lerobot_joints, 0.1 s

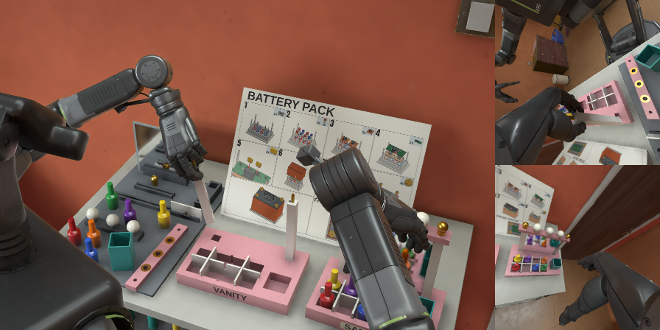R joints 105 63 -73 117 -108 98 -116, 459 -292 343, -1 0 -100, 96 -26 0, 96, tips 15 -12 123, 21 106 124, 4 106 125, -13 107 122, -28 104 102. L joints 76 45 -54 87 108 -92 -102, 505 185 240, 41 -22 -88, 69 71 14, 14, tips 15 -33 125, 24 -62 126, 7 -62 126, -10 -42 56, -22 -42 51. Torso joints 268. Camera -201 -626 1039, 59 55 -59, 68 -73 -1
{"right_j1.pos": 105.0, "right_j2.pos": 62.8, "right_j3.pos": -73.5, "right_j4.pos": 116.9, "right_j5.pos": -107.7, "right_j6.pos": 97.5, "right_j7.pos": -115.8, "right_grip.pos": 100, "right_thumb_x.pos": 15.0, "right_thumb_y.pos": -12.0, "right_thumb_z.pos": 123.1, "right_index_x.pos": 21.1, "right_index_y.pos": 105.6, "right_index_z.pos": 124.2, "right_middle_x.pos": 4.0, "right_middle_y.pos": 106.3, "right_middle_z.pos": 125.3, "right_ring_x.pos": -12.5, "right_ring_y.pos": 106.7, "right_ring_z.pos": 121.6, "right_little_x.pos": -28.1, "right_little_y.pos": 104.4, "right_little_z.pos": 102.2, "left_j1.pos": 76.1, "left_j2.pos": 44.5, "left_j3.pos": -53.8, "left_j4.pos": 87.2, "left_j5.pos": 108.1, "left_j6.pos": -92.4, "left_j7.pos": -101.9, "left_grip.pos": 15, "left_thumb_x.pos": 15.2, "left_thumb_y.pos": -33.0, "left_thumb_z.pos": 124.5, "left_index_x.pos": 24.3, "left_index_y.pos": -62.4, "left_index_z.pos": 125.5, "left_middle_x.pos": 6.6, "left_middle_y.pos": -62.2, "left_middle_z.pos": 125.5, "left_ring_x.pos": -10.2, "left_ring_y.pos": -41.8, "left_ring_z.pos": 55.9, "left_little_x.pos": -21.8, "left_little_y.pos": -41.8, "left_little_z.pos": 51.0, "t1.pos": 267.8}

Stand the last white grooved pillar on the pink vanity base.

{"right_j1.pos": 105.0, "right_j2.pos": 62.9, "right_j3.pos": -73.5, "right_j4.pos": 116.9, "right_j5.pos": -107.7, "right_j6.pos": 97.5, "right_j7.pos": -115.8, "right_grip.pos": 100, "right_thumb_x.pos": 14.9, "right_thumb_y.pos": -12.0, "right_thumb_z.pos": 123.1, "right_index_x.pos": 21.1, "right_index_y.pos": 105.6, "right_index_z.pos": 124.3, "right_middle_x.pos": 3.9, "right_middle_y.pos": 106.3, "right_middle_z.pos": 125.3, "right_ring_x.pos": -12.6, "right_ring_y.pos": 106.7, "right_ring_z.pos": 121.6, "right_little_x.pos": -28.2, "right_little_y.pos": 104.3, "right_little_z.pos": 102.2, "left_j1.pos": 76.1, "left_j2.pos": 42.6, "left_j3.pos": -53.9, "left_j4.pos": 85.1, "left_j5.pos": 109.5, "left_j6.pos": -97.2, "left_j7.pos": -110.8, "left_grip.pos": 0, "left_thumb_x.pos": 16.7, "left_thumb_y.pos": -47.5, "left_thumb_z.pos": 120.2, "left_index_x.pos": 22.9, "left_index_y.pos": -55.4, "left_index_z.pos": 123.3, "left_middle_x.pos": 6.1, "left_middle_y.pos": -54.4, "left_middle_z.pos": 122.5, "left_ring_x.pos": -10.0, "left_ring_y.pos": -41.6, "left_ring_z.pos": 56.5, "left_little_x.pos": -21.4, "left_little_y.pos": -41.8, "left_little_z.pos": 50.8, "t1.pos": 267.8}
